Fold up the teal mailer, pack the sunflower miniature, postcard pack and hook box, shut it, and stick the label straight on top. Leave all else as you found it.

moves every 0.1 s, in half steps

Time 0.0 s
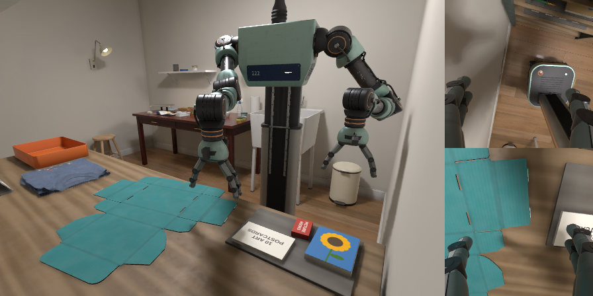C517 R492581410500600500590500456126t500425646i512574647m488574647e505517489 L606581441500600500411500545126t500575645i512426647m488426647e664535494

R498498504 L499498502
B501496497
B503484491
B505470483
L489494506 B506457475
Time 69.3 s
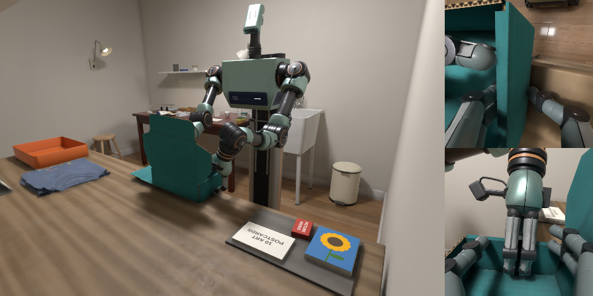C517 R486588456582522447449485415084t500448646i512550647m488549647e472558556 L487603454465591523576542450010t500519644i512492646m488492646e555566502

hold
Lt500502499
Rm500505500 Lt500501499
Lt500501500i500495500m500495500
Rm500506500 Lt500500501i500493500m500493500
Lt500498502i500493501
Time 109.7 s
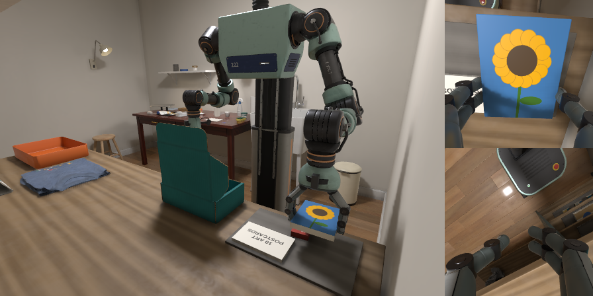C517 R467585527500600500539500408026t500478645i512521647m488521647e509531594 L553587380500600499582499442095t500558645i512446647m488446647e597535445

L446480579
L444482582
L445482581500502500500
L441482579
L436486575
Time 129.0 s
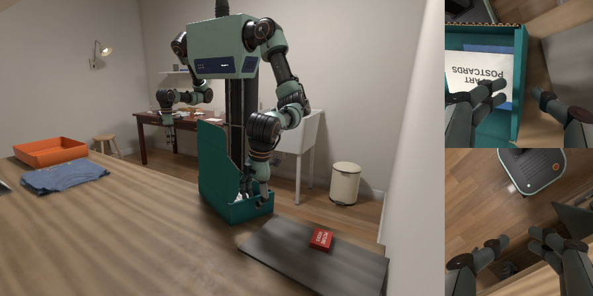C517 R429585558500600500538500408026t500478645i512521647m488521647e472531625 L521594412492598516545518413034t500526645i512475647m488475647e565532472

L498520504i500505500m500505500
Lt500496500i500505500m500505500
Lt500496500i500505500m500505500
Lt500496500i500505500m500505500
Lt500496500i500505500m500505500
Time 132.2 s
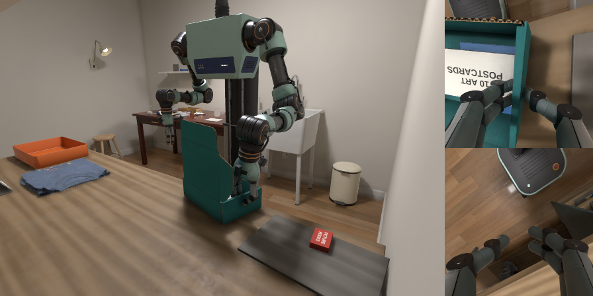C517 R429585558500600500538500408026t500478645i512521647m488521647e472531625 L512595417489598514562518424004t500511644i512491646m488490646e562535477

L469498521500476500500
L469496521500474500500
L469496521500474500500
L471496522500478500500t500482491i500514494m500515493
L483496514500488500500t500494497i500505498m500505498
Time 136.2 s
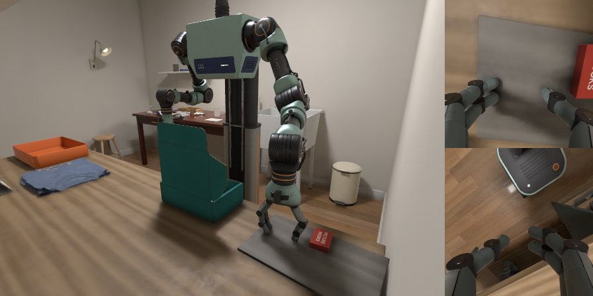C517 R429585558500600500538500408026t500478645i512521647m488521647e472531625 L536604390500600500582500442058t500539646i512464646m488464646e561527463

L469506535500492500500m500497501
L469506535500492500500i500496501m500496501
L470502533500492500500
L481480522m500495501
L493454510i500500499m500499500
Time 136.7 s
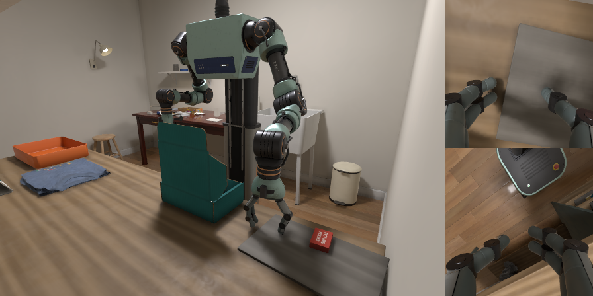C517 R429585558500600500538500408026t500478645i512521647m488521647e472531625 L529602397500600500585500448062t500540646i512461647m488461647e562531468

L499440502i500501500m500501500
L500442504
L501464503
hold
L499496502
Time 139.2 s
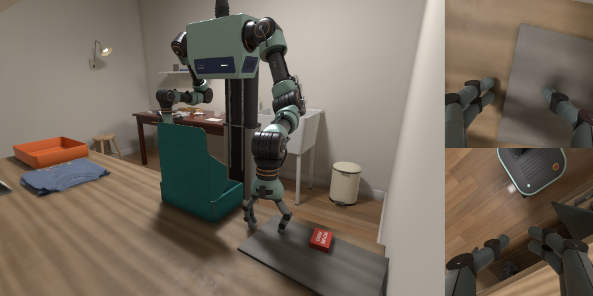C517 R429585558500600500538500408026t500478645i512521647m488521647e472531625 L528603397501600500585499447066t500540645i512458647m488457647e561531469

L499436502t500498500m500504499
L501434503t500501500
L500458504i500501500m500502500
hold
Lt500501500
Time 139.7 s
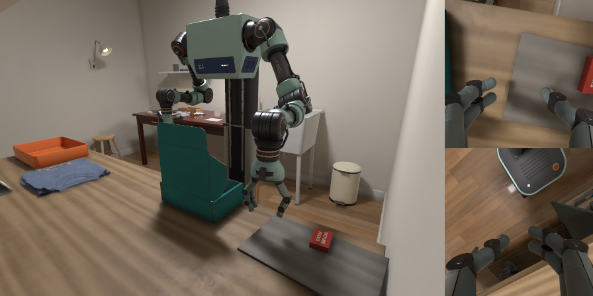C517 R429585558500600500538500408026t500478645i512521647m488521647e472531625 L528591398500600500585500448061t500539645i512461646m488461646e565529468

hold
B500501500
B502508500
B506521500
B510535500
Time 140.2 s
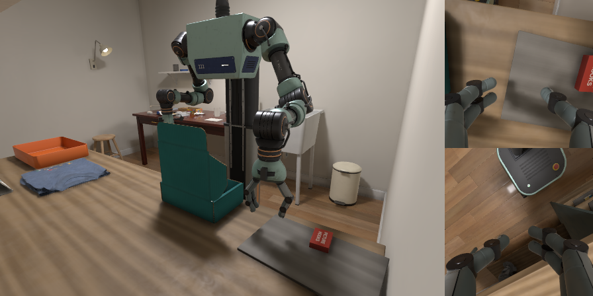C517 R431585556500600500538499408026t500478645i512521647m488521647e474531621 L530591396501600500585499448061t500539645i512461646m488461646e567529465

B514546500
B516553500
B516555500
B514552500
B512543500
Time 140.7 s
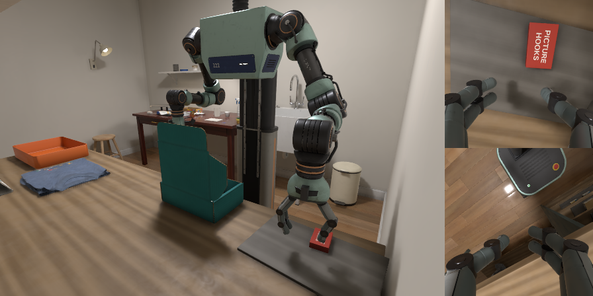C517 R449584531500600501538501408026t500478645i512521647m488521647e491531598 L548592371500600501585500448061t500539645i512461646m488461646e585529442

B509531501
B504516501
hold
hold
hold
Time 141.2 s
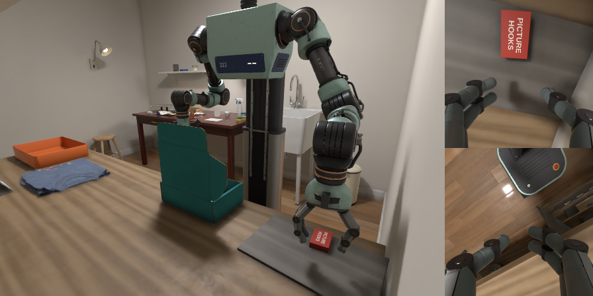C517 R454585525500600500539500408026t500478645i512521647m488521647e496530592 L553591365500600500585500448061t500539645i512461646m488461646e590529435

hold
hold
hold
L502498501
hold
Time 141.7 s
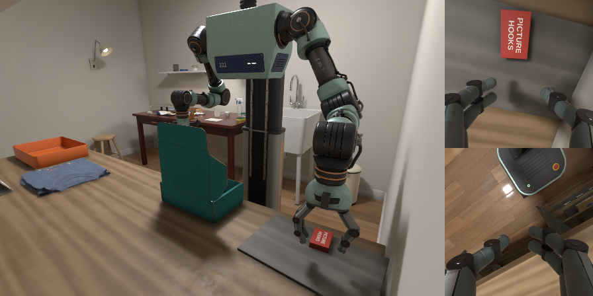C517 R454585524500600500538500408026t500478645i512521647m488521647e497531591 L554592364500600501585500448061t500539645i512461646m488461646e590529435

hold
hold
L479506462494504504500t500509500i500492500m500492500
L458516422490508509500t500515500i500486500m500486500
L448518409489508510500
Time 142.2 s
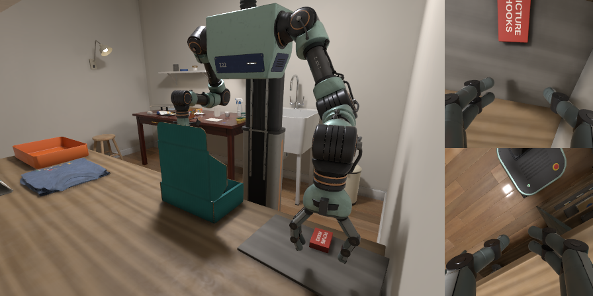C517 R454585525500600500538500408026t500478645i512521647m488521647e497531591 L549593356497600497584501445074t500546646i512456647m488455647e583528430

L451518413487508510500
L465524436488506508500
L481532463491504505500
L491538485
L499538497
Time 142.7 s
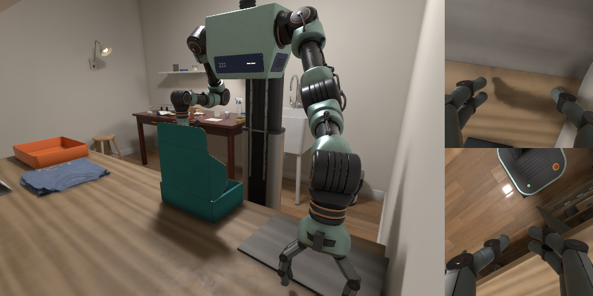C517 R454585525500600500538500408026t500478645i512521647m488521647e497530591 L541602341491599490581502441089t500554645i512448646m488448646e568519419

L505526509
L510506517
L512500523500496500500
L508500526500494500500
L505500528500494500500
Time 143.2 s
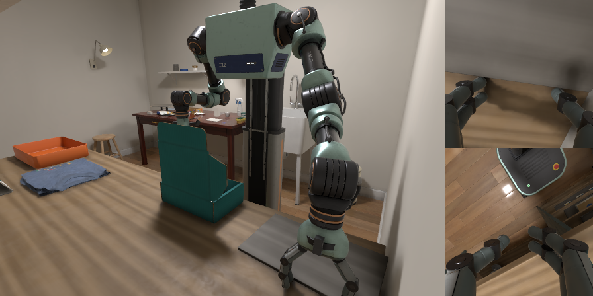C517 R454585525500600500538500408026t500478645i512521647m488521647e497530591 L543605344491599489582501443090t500554645i512447646m488448646e571523423

L505500528500494500500i500499501
L506500527500494500500
L506500527500494500500
L505500528500494500500
L506498527501494498500
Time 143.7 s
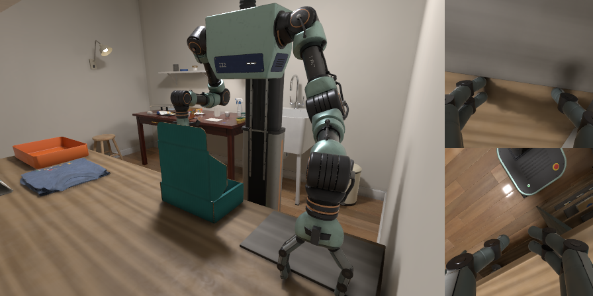C517 R454585525500600500538500408026t500478645i512521647m488521647e497531591 L544605351491599489585502448090t500554645i512447647m488448646e577528430

L503476519
L501452507
L507442518501500498500
L516448542503500497500t500496500i500502499m500504500
L529464563506500496500t500488500i500510499m500512500
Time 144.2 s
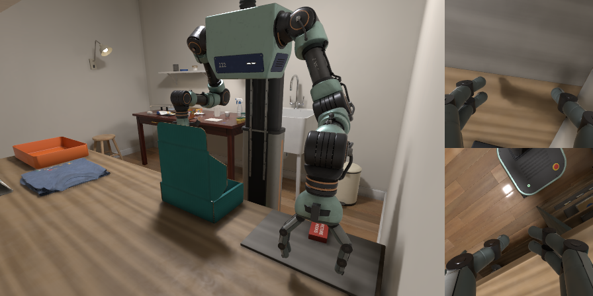C517 R454585524500600500538500408026t500478645i512521647m488521647e497531591 L546595357493599490586501449089t500554645i512447647m488448646e585530434

L539480581509502495500t500488500i500511499m500512500
L542488588509502495500t500491500i500512500m500505500
L541488590509502495500t500495500i500506500m500505500
L539488589510502493500t500497500i500505500
L537488584510502493500t500502500i500504500m500506500
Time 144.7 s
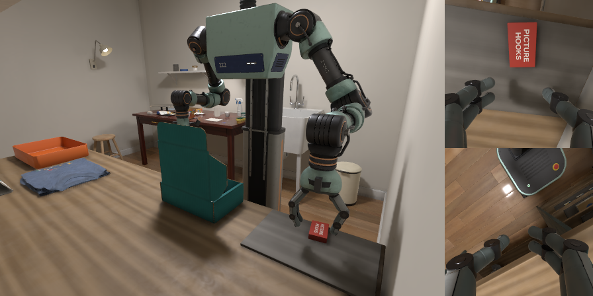C517 R454585525500600500538500408026t500478645i512521647m488521647e497531591 L556591381498600497585500448065t500541645i512460646m488459646e605530446

L524492554t500498500i500502500m500502500
L509496519t500492499i500505500m500505500
Lt500498500i500500501m500499500
Li500499500m500499500
hold
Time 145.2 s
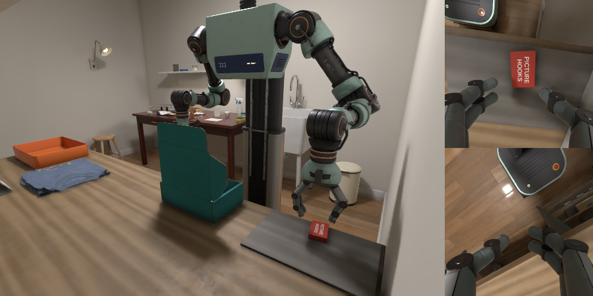C517 R454585525500600500538500408026t500478645i512521647m488521647e497531591 L560590387500600499585500447059t500538645i512463647m488462646e611528448

Li500499500
hold
L502498501
hold
hold
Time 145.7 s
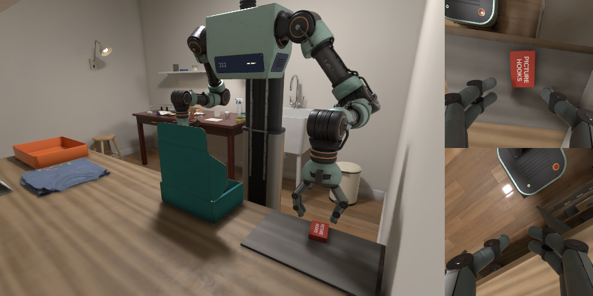C517 R454585525500600500538500408026t500478645i512521647m488521647e497531591 L560590387500600500585500447061t500540645i512461647m488462646e611528448

hold
L537510521506510496500t500508500i500493500m500492500
L574522539512518492500t500514500i500486500m500485500
L591526547515522491500t500513500
L584528544514522493500
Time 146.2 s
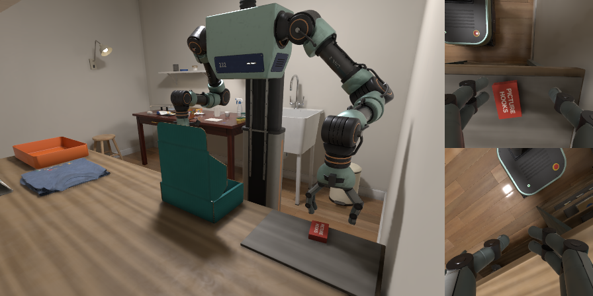C517 R454585525500600500538500408026t500478645i512521647m488521647e497531591 L575595395505600508577501436086t500552646i512450647m488449647e621521449

L557532530510514493500m500497500
L528536517504506495500i500498500
L508540508
L499536502
L492522494500502500500
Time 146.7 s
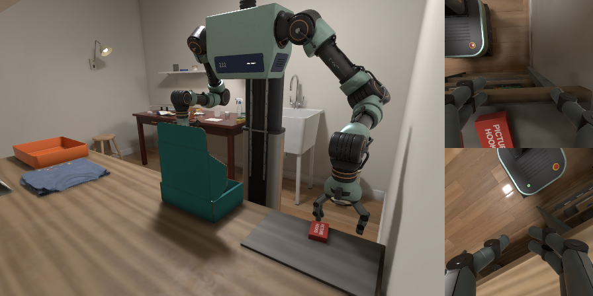C517 R454585525500600500538500408026t500478645i512521647m488521647e497531591 L581605398508599511574501433089t500554645i512447647m488447647e621523453

L484506486
L479498488
L477498492
L475498493
L474498495500502500500
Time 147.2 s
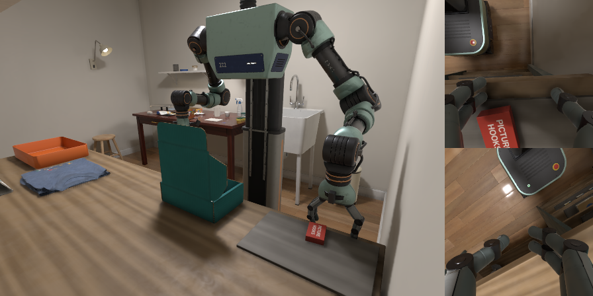C517 R454585525500600500538500408026t500478645i512521647m488521647e497531591 L575605395508599511573501432090t500554645i512447647m488447647e614527452

L474498495
L476494494
L487472499
L497450503t500501500
L492446499497494501500
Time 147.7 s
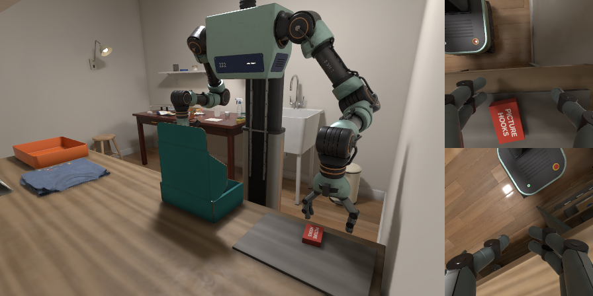C517 R454585525500600500538500408026t500478645i512521647m488521647e497531591 L571598394508599511573501432090t500554645i512447647m488447647e613528451

L481454489494488504500t500495500i500504500m500504500
L473468482494484504500t500487500i500511500m500512500
L466482478491482505500t500488500i500511500
L462490477491482505500i500511500m500511500
L463490475491482505500t500496500i500505500m500505500
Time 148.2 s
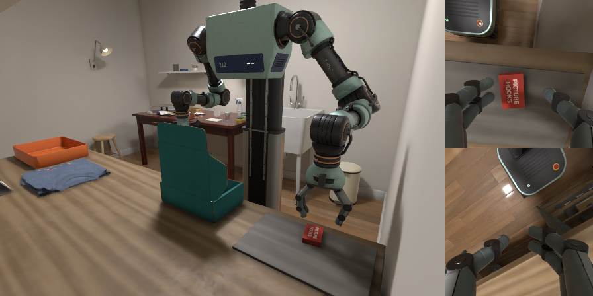C517 R454585525500600500538500408026t500478645i512521647m488521647e497531591 L562592388503600504583500444066t500542645i512459647m488459647e611528448

L465490476491480505500t500497500i500504500m500503500
L468490479491482505500t500501500i500505499m500505499
L481494489t500498500i500502500m500501500
L495498498497496501500t500493499i500505499m500505499
Lt500498500i500499500m500499500
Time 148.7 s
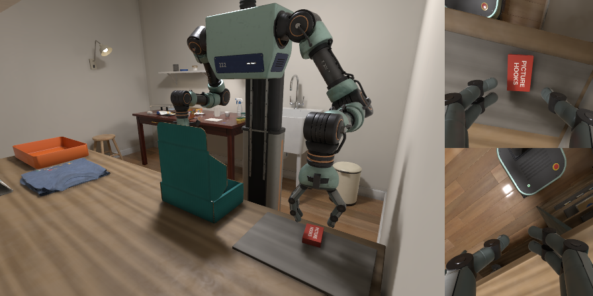C517 R454585525500600500538500408026t500478645i512521647m488521647e497531591 L557591384500600500589500454057t500538645i512464646m488464646e606530447

L501498503500500500500
L502502505
L506526511500502500500
L512552518
L509556515500502500500
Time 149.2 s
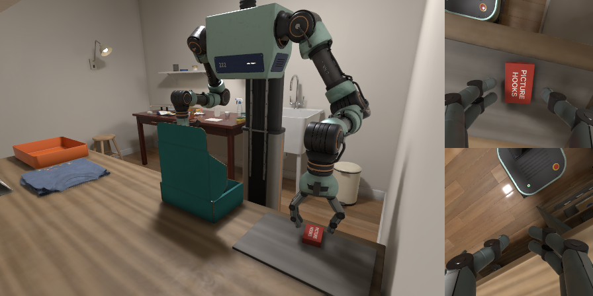C517 R454585525500600500538500408026t500478645i512521647m488521647e497531591 L558598387500600500588500453060t500539646i512462646m488462646e605532450

L504546506
L498528504
L499508502
hold
Lt500496500i500504500m500504500
Lt500495500i500505500m500505500
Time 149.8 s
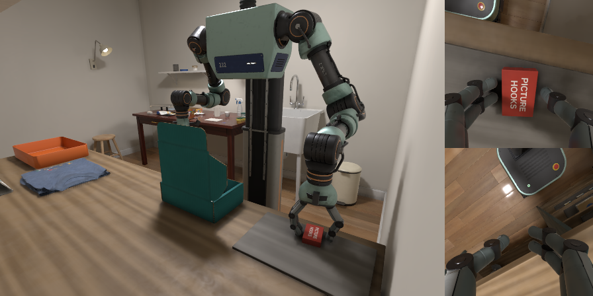C517 R454585525500600500538500408026t500478645i512521647m488521647e497531591 L558603387500600500588500452057t500538646i512463646m488463646e603533452

Lt500495500
Lt500495500i500505500m500505500
Lt500495500i500505500m500505500
hold
Li500501500m500501500
Lt500493498i500505499m500505499
